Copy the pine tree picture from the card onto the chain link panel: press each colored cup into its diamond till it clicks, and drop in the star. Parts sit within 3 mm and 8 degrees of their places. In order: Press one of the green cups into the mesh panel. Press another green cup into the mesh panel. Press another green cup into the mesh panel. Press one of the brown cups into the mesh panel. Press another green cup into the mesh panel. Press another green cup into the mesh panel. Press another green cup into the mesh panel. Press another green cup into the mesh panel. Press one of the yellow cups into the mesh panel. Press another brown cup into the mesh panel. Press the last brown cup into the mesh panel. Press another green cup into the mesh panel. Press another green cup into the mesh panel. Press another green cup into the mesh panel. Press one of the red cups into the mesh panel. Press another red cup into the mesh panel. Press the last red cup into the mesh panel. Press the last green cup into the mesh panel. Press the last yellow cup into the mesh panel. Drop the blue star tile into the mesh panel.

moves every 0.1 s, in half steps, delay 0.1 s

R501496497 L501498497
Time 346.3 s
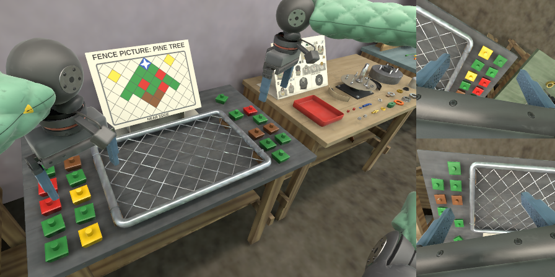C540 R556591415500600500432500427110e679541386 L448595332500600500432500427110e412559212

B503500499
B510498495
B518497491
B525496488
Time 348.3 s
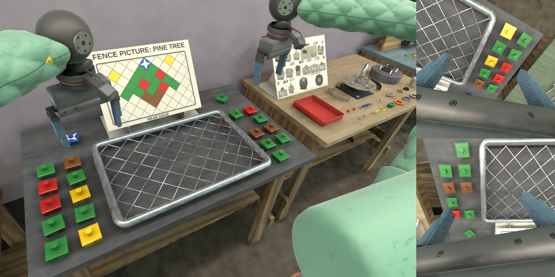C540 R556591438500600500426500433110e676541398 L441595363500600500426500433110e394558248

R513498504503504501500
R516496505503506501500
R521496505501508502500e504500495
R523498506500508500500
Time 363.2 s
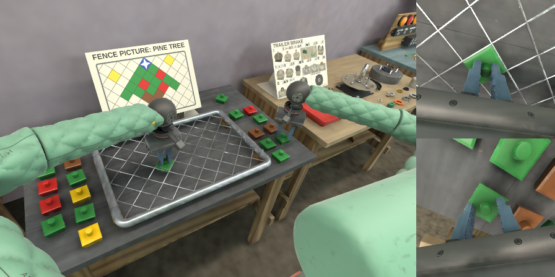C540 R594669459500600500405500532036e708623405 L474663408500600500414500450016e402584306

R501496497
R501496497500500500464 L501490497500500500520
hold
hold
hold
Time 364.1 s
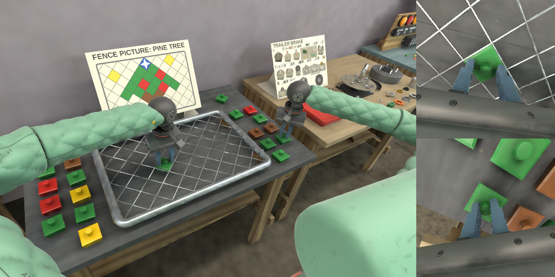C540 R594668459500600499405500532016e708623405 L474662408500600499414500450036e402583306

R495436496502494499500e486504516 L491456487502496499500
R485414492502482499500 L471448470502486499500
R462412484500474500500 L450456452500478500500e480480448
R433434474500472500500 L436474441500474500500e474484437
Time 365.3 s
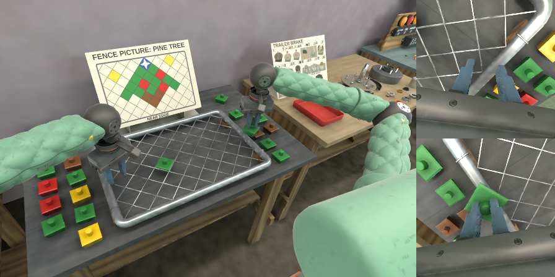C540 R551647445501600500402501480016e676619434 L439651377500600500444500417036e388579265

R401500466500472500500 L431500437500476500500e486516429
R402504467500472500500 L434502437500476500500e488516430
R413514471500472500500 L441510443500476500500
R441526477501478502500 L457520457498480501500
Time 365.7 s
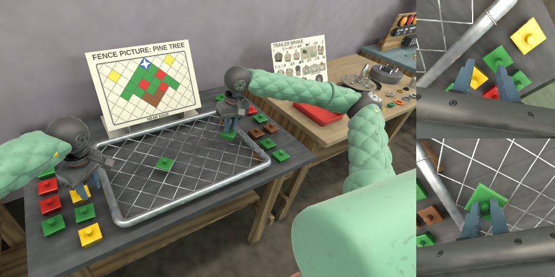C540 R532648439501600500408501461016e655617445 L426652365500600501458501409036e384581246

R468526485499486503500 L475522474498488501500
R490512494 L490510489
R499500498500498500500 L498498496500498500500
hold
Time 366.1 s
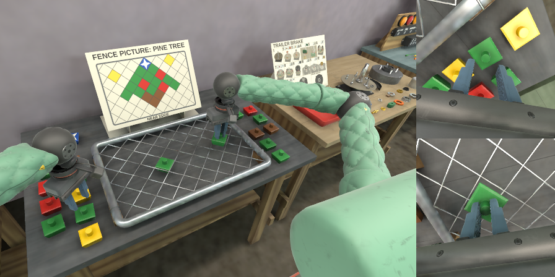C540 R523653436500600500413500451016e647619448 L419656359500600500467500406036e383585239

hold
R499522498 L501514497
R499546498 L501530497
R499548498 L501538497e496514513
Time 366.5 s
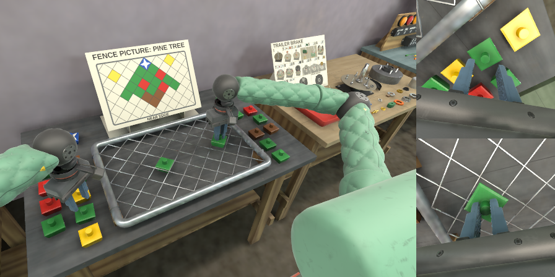C540 R522657436500600500413500450016e646620448 L419658359500600500468500405036e383585239

R501536497 L501538497
R501530497 L501532497
R498526496 L501524497
R498510496 L501514497
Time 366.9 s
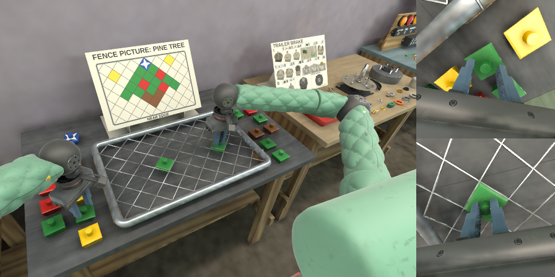C540 R523663436500600500413500451016e647622448 L420666359500600500468500405036e382588241

R498494496 L499510498
R498490496 L499504498
hold
hold
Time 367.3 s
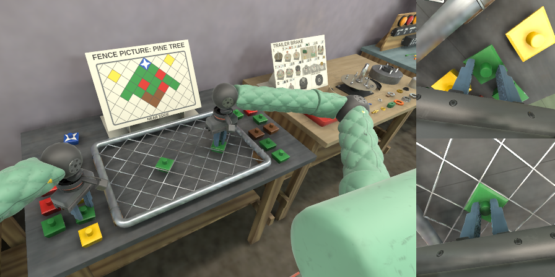C540 R523663436500600500413500451016e647623448 L420669359500600500468500405036e382589241

hold
hold
L500498496
hold
hold
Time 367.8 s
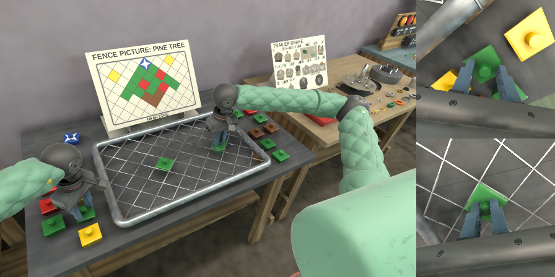C540 R523663436500600500413500451016e647623448 L420668359500600500468500405036e382589240

hold
R498490496500500500520 L501498497500500500464
hold
hold
hold
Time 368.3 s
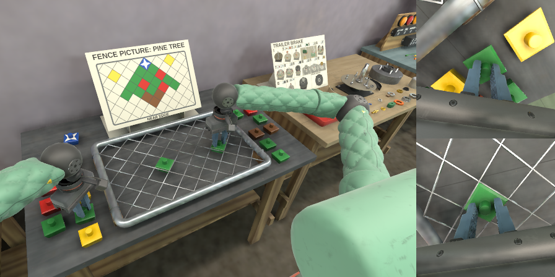C540 R523663436500600500413500451028e647623448 L420668359500600500468500405017e382589240

hold
hold
R501488497 L501484497
R501470497 L501460497
R513454507500508500500 L504434503500508500500e506476508
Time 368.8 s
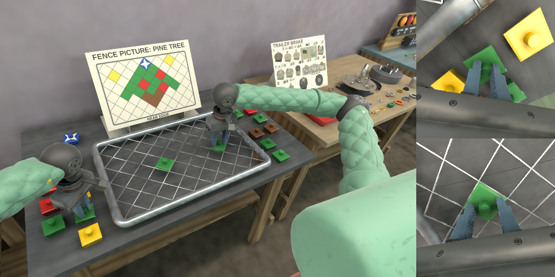C540 R523662436500600500413500450036e647622448 L420667359500600500468500405016e382589240

R535446520500522500500 L514414513500520500500e509466518
R557454536500532500500 L534418530500530500500e511468544
R571476546500534500500 L554442553500534500500e512474575
R576492551500534500500 L568470571500534500500e514480596
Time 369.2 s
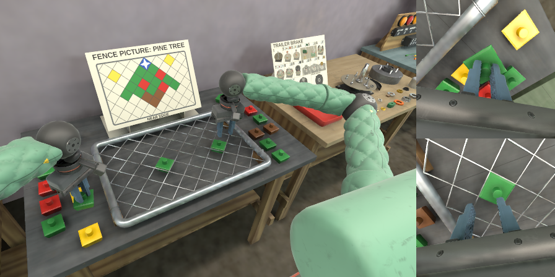C540 R528653440500600500408500460036e654620445 L422653361500600500458500409016e384582243

R577498553500534500500 L571488576500534500500e517490606
R577498553502536499500 L573496575500534500500e519498610
R578496550502536499500 L574498574502536499500e522500608
R576496546502534499500 L574500574502534499500e526502606
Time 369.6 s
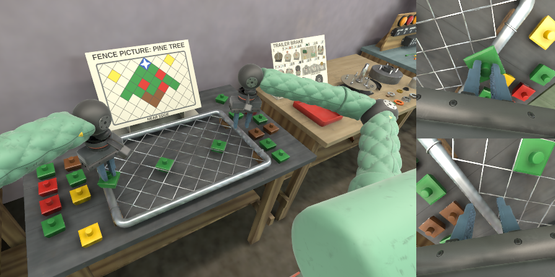C540 R546652453500600500401500489036e669620438 L439648379500600499434499425016e388578264

R576502546500534500500 L572504573502534499500e530506606
R565510543500532500500 L563512564503532501500
R546522528502524499500 L543526543503524501500
R525518514502516499500 L523526522502516499500
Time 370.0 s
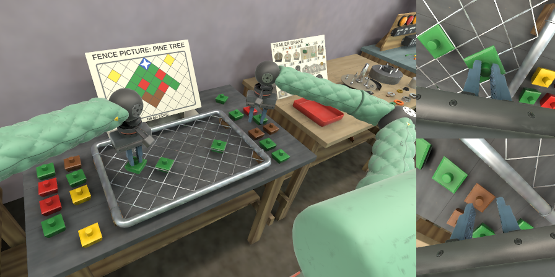C540 R561652463500600499401500512036e682622430 L453649393500600499418500443016e394578285

R508506503 L507510505
hold
L500496496500500500500
hold
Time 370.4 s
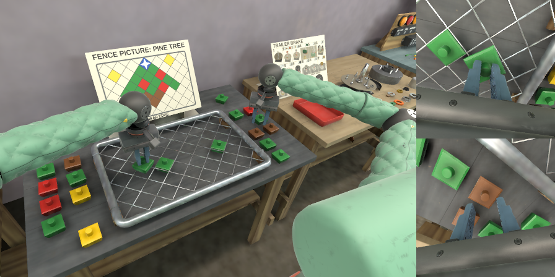C540 R566656466500600500402500522036e684622428 L457653398500600500413500451016e395580289

R502506499 L502504499500492500500
R502522499 L499514498500480500500
R500532500 L499524498500478500500
R499534498 L501530497
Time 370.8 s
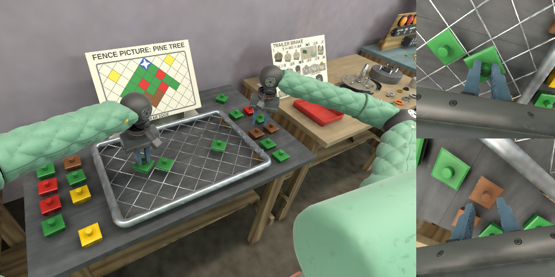C540 R566658466500600500402500522036e685623427 L458654398500600500415500447016e395580290

R501532497 L501530497
R501528497 L500530496e501516515
R501518497 L500530496
R501510497 L501530497
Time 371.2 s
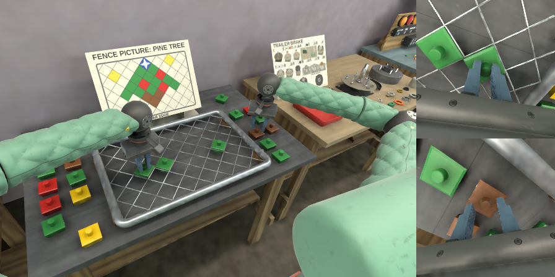C540 R566666466500600500402500522036e686624427 L457662398500600500420500441016e394583291

R499504498 L501520497
L501502497
L500494496
L502492495
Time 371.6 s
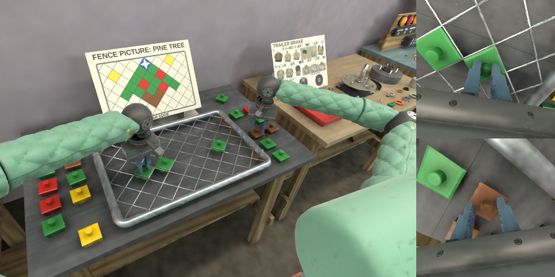C540 R566668466500600500402500522036e686624427 L457663398500600500420500441016e394584291

R502494495
hold
hold
hold
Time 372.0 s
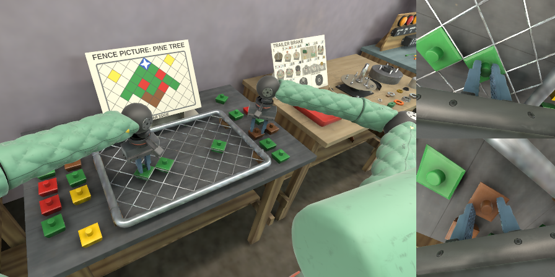C540 R566668466500600500402500522036e686624427 L457663398500600500420500441016e394584291

R499496498500500500464 L503492496500500500520
hold
hold
hold
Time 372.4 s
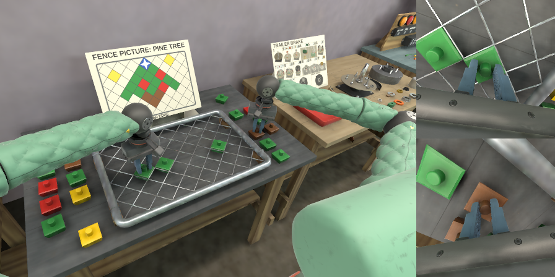C540 R566668466500600500402500522017e686624427 L457662398500600500420500441026e394584291

R501494497 L499496498
R499472498 L497484499
R497444495500498500500 L496470497500498500500
R488418486500490500500 L481454494500488500500e503484494
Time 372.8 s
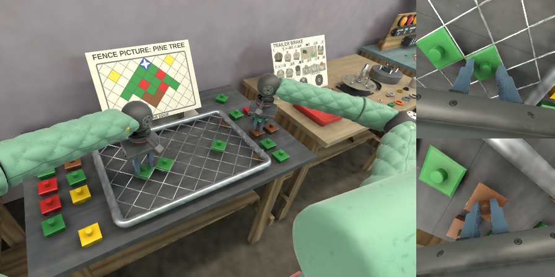C540 R566665466500600500402500522016e686624427 L457660398500600500420500440036e394583291

R473406474500480500500e464482526 L462448492500478500500e500480482
R447426455500474500500 L442462492500474500500e494488476
R426456439500474500500 L430482491500474500500
R414482430499474498500 L424492492500474500500
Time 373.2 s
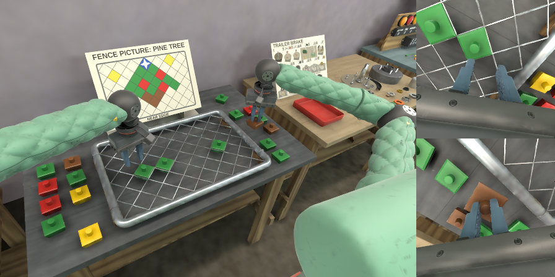C540 R558649459500600500400500506016e680620431 L448652397500600500430500428036e394579285

R413494428500474500500 L424496492500474500500
R414498425500474500500 L423498490500472500500
R414496425500474500500e412490543 L426498491501472502500e490508480
R414496425498474501500e408488541 L427496490501474502500e493504481
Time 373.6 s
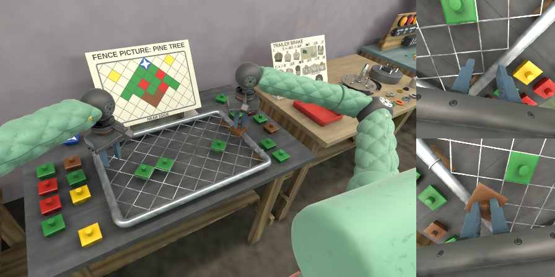C540 R539648444501600500401501487016e664619441 L431652396501600500446500416036e390580278

R414496425499474503500e401492540 L426494491500474500500e493510486
R412498426501476502500e395496536 L425498489500474500500e492514488
R412498426500476500500e391494534 L426500491500474500500e493512490
R415500427500474500500 L427504490501474502500e495514494
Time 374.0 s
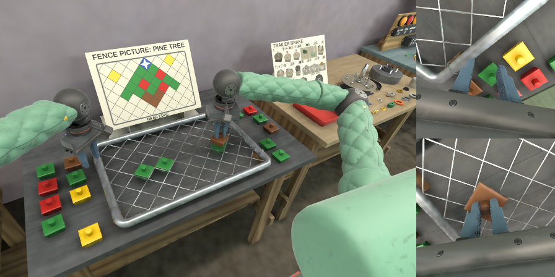C540 R519648428500600500405500468016e644616449 L414652395500600500464500407036e388581272

R421506430500474500500 L430508491501474502500e494516497
R438520446498480501500 L447516494500478500500
R462528466498486501500 L470520495500484500500
R485520483501490502500 L487514497
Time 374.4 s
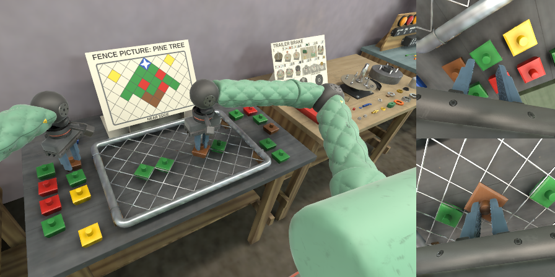C540 R504651415501600500412500453016e623615454 L401655394501600500481500402036e387583269

R496504493501496502500 L496500497501498502500
hold
hold
hold
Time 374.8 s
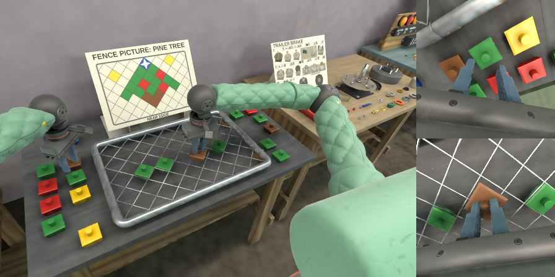C540 R503653414500600500413500450016e620617454 L400656393500600500484500401036e387583268

hold
R499498498 L500498500
R500498500
L502498499
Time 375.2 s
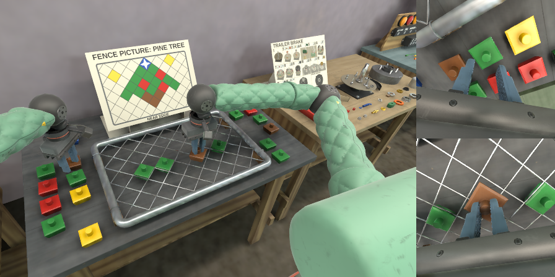C540 R502653414500600500413500450016e620617454 L400656394500600500483500401036e387584268

hold
hold
hold
R500522496500502500500 L500514496
R500546496 L500530496
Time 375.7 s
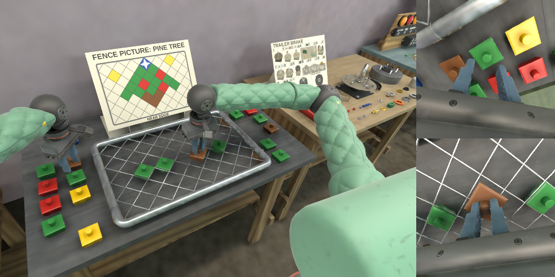C540 R503653415500600500413500450016e620617454 L400656394500600500483500401036e387584268

R500548496500502500500 L500538496
R499536498 L502534495
R501530497 L502530495e498518514
R498526496 L501522497e500512513
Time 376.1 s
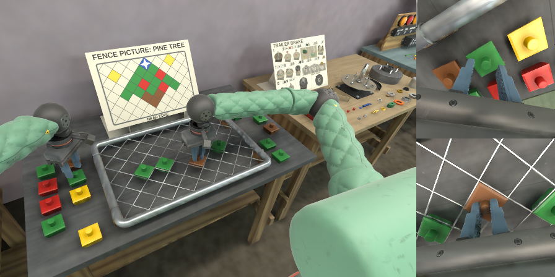C540 R503662414500600500413500451016e621622454 L400663393500600500483500401036e386587269

R498512496 L500516500
R498494496 L498510501
R498490496 L499504498
hold
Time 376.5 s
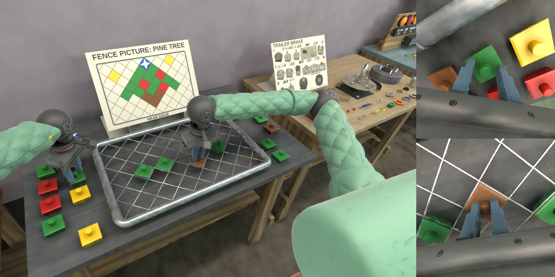C540 R503663414500600500413500451016e621622454 L400668393500600500483500401036e385589270

hold
L501496497
hold
hold
R498490496500500500520 L501498497500500500464
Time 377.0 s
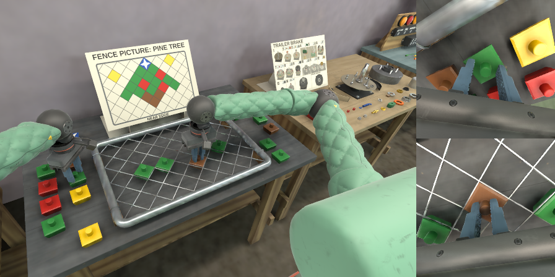C540 R503663414500600500413500451016e621622455 L400668393500600500483500401036e385588269

hold
hold
hold
hold
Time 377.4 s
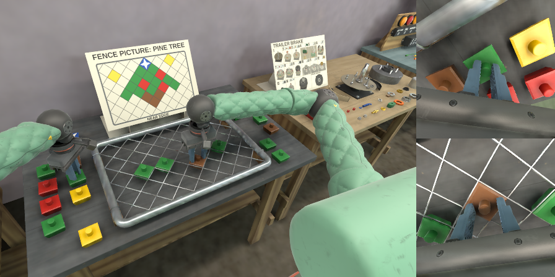C540 R502662414500600500413500451036e621622455 L400668393500600500483500401016e385588269

hold
R501486497 L499484498
R501468497e494486501 L499462498
R517452507500506500500e512480498 L506436499502506499500
R547446521500516500500e546484492 L514416502502520499500
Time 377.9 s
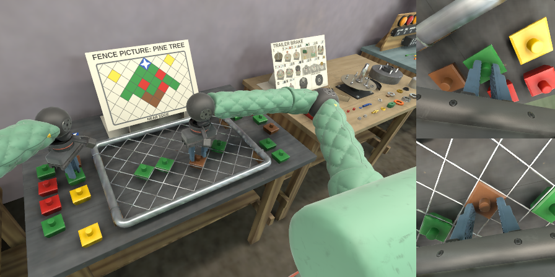C540 R502661414500600500413500451036e621620454 L400667393500600500483500401016e386587269

R573456532501524502500e576492485 L534416514500528500500
R587478538500528500500e591502480 L562438529498530501500
R593492544500528500500e599504474 L581464539498530501500
R590500543500526500500 L584488540500530500500
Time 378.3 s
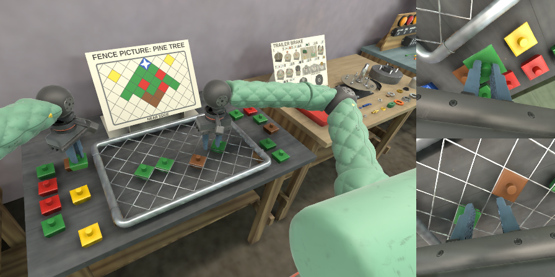C540 R514651419500600500407500464036e637617451 L406650396500600500468500405016e389581272

R591498541500526500500 L586494541502530499500
R593496540501528497500 L589498542502530499500e524504573
R591494541501526497500 L588496540500530500500e529500573
R592496543500528500500 L589498542500532500500e531504576
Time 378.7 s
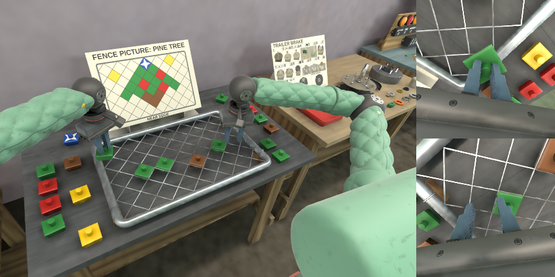C540 R537651430500600500401500486036e660619443 L427648406500600500445500416016e393579284

R592498543500528500500 L589498542500530500500e532508576
R594496542502526499500 L589498542502530499500e535508576
R591498541502526499500 L586500541502530499500e536510574
R591502541500528500500 L588504540500532500500
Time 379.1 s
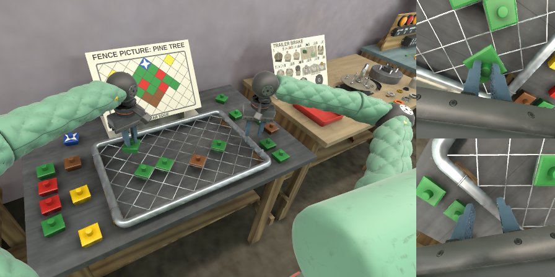C540 R555652439500600500400500504036e681621431 L444648415500600500429500429016e400579299

R579512536499526498500 L577514535500528500500
R558522524501520497500 L553526524500522500500
R531520513502512499500 L526524511501514497500
L510510502501506497500
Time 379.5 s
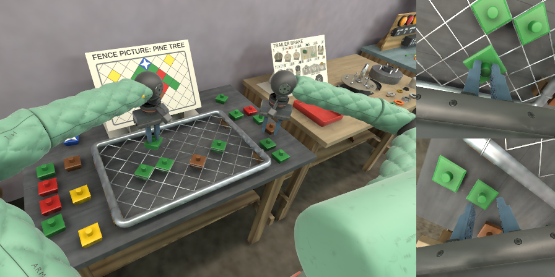C540 R574655448500600500403500525036e694622420 L463651424499600500415499448016e406581311

R501498497
L501496497
hold
hold
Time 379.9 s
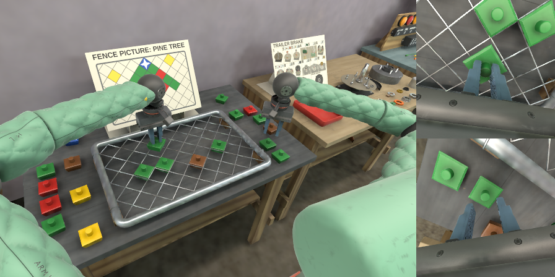C540 R576656449500600500404500527036e696623418 L464653424501600500413501450016e406583312

hold
R498494496 L500496496
hold
hold
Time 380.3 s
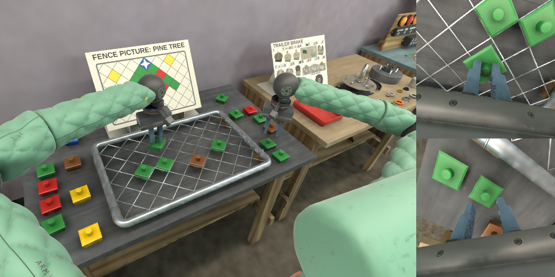C540 R576656449500600500404500527036e696623418 L464653425501600500413500450016e407583312

hold
R501514497 L498524496
R501530497 L498548496e502526517
R501538497 L501550497
